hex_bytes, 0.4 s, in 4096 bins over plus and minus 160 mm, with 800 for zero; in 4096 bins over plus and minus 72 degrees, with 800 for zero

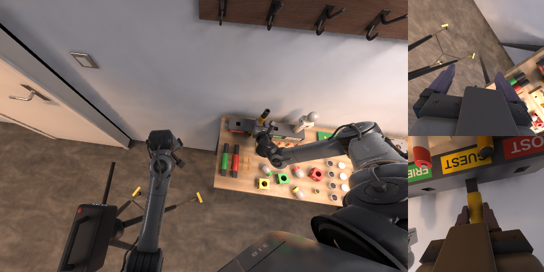R 310 848 410, 16 49 86, -98 0 18, 34. L -150 726 206, -6 99 10, 85 0 53, 94. Base. Camera 967, 0 93 36, 100 0 0

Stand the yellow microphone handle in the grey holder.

8C180186E800800800B49800800800800800800000800800800
